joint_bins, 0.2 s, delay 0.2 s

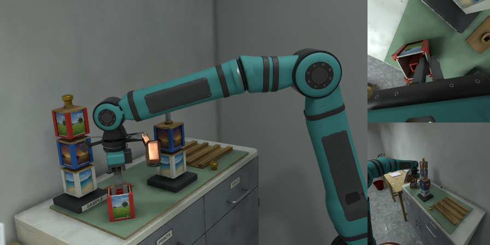R joints -12 11 93 0 76 166, 751 140 79, 0 0 -100, 43 -90 0, 13. Camera 311 1012 520, 25 -93 -26, -97 -24 -6

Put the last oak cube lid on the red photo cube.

128 126 116 128 142 122 31
